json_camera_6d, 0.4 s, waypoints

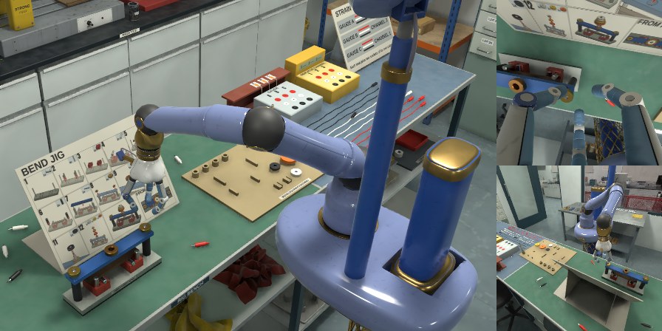R -268 104 1663, -12 86 50, 87 -15 47, 44, tips 0 -30 147, 26 15 147, -26 15 146. Base. Camera 1218, 5 -81 -58
{"arm": {"position": [-0.268, 0.104, 1.663], "rotation": [-0.476, -0.488, 0.731, 0.872, -0.152, 0.466], "gripper": 0.044, "thumb": [0.000, -0.030, 0.147], "index": [0.026, 0.015, 0.147], "middle": [-0.026, 0.015, 0.146]}, "base": [0.000, 0.000, 0.000]}

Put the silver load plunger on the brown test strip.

{"arm": {"position": [-0.192, 0.028, 1.767], "rotation": [-0.230, -0.526, 0.819, 0.969, -0.044, 0.244], "gripper": 0.044, "thumb": [0.000, -0.030, 0.147], "index": [0.027, 0.015, 0.147], "middle": [-0.026, 0.015, 0.147]}, "base": [0.000, 0.000, 0.000]}
